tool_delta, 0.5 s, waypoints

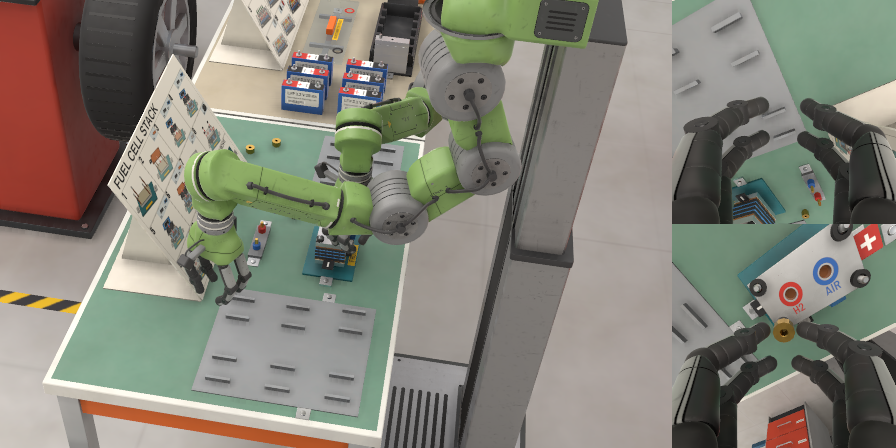R 85 1202 1277, 0 100 0, 64 0 76, 23, tips 18 -20 147, 18 20 146, -18 15 145, -18 -15 145. L -152 1189 1127, -3 100 -1, -83 -2 56, 28, tips 18 22 147, 18 -22 147, -18 -22 147, -18 22 146. Base. Camera 1296, 3 67 74, 100 -5 0

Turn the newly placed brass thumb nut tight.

R511516500500500371499t500500500i500500500m500504501r500497501 L500500500500500500501t500500501i500500500m500500500r500500500 B500500500
